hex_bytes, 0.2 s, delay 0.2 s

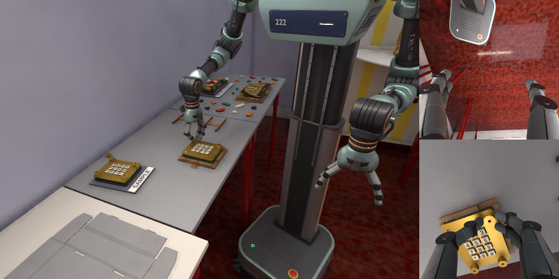R -94 566 938, 0 100 0, 68 0 73, 18, tips 0 -18 146, 12 17 147, -12 17 147. L 352 505 510, 0 100 0, 85 0 -52, 126, tips 0 75 145, 12 -74 147, -12 -74 147. Base. Camera 621, -3 53 85, 100 6 0

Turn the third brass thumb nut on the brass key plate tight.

80880480F801800828FFF8008027F88008187F78007E9801800800800800800800000800800800800800800800800800800800800
